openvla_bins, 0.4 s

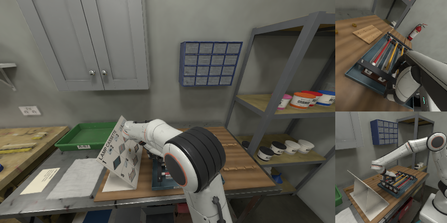R -50 305 722, 0 87 49, 100 -2 5, 18, tips 24 38 155, 25 94 157, 9 61 100, -14 58 86, -31 57 79. Base. Head -5 28. Camera 680, 0 -89 -46

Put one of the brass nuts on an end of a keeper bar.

128 120 124 128 128 128 35 128 129 128 128 128 128 128 129 130 128 128 130 128 127 130 128 128 128 128 128
